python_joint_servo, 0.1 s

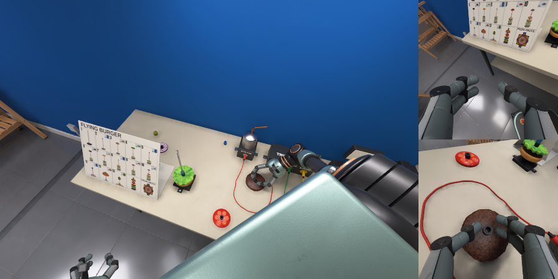R joints -8 41 54 97 -75 -53, 323 -430 897, 18 68 -71, 97 1 25, 23, tips 0 -20 144, 12 20 146, -12 20 146. L joints -51 2 135 0 -37 69, 320 239 1047, 73 0 -69, -26 -93 -27, 32, tips 0 25 146, 12 -24 147, -12 -24 147. Torso joints 945. Base. Head -30 52. Camera 116 -39 1700, 53 -31 -79, -50 -87 0
right.servo_j([-0.139, 0.723, 0.946, 1.690, -1.310, -0.932])
right.gripper.move(0.023)
right.move_thumb(0.000, -0.020, 0.144)
right.move_index(0.012, 0.020, 0.146)
right.move_middle(-0.012, 0.020, 0.146)
left.servo_j([-0.894, 0.028, 2.359, 0.002, -0.648, 1.212])
left.gripper.move(0.032)
left.move_thumb(0.000, 0.025, 0.146)
left.move_index(0.012, -0.024, 0.147)
left.move_middle(-0.012, -0.024, 0.147)
torso.move(0.945)
base.move(0.000, 0.000, 0.000)
head.move(-0.523, 0.907)

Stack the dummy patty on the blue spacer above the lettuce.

right.servo_j([-0.141, 0.724, 0.949, 1.689, -1.309, -0.930])
right.gripper.move(0.020)
right.move_thumb(0.000, -0.017, 0.145)
right.move_index(0.012, 0.018, 0.146)
right.move_middle(-0.012, 0.017, 0.146)
left.move_index(0.012, -0.025, 0.147)
left.move_middle(-0.012, -0.025, 0.147)
